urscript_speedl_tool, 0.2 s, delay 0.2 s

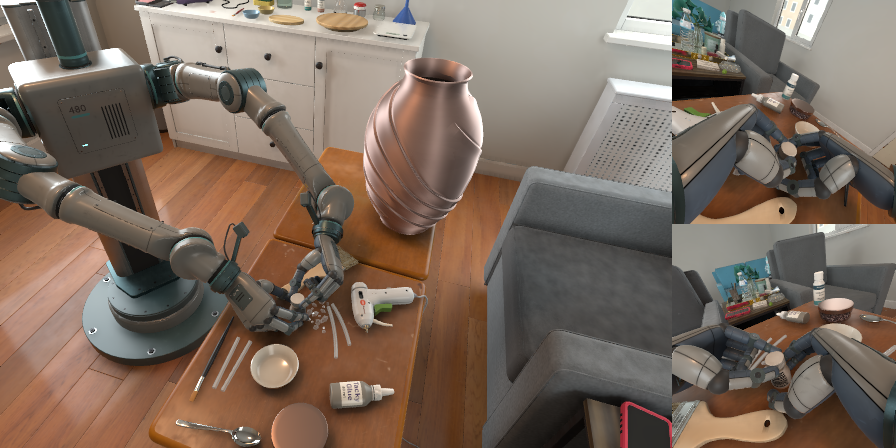R -46 642 481, 68 66 32, 43 0 -91, 39, tips 15 21 122, 24 75 123, 6 75 123, -9 31 78, -18 32 70. L -39 611 486, -65 49 -58, -67 0 74, 2, tips 15 -34 121, 17 -68 123, 6 -35 84, -8 -31 75, -17 -31 66. Camera 661, 4 65 76, 100 -5 0

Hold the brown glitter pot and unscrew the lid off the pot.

speedl(in_tool([0.000, 0.000, 0.000, 0.00, 0.00, 0.00]), a=5) # right
rq_move(181) # right
set_thumb([0.000, 0.006, 0.000]) # right
set_index([0.000, -0.013, 0.000]) # right
set_middle([0.000, -0.011, 0.000]) # right
set_ring([0.000, 0.000, 0.000]) # right
set_little([0.000, 0.000, 0.000]) # right
speedl(in_tool([0.000, 0.000, 0.000, 0.00, 0.00, 0.00]), a=5) # left
rq_move(255) # left
set_thumb([0.000, 0.000, 0.000]) # left
set_index([0.000, 0.000, 0.000]) # left
set_middle([0.000, 0.001, -0.011]) # left
set_ring([0.000, 0.003, -0.010]) # left
set_little([0.002, 0.000, -0.012]) # left
